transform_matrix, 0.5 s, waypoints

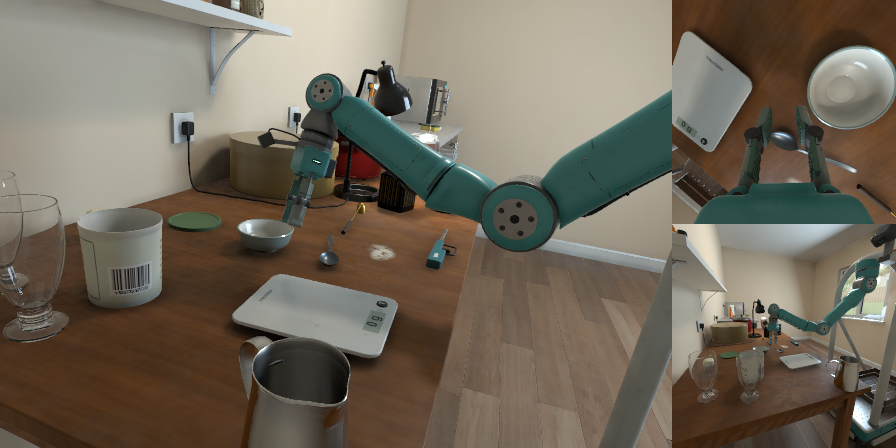R 991 -69 97, 10 34 -94, 68 -71 -19, 31. Camera 657 636 351, 31 -90 -32, -93 -36 9
matrix: 0.729 0.678 0.099 0.991 0.615 -0.711 0.340 -0.069 0.300 -0.187 -0.935 0.097; gripper: 0.031

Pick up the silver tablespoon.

matrix: 0.994 0.005 0.108 0.978 -0.041 -0.907 0.419 -0.106 0.100 -0.421 -0.902 0.092
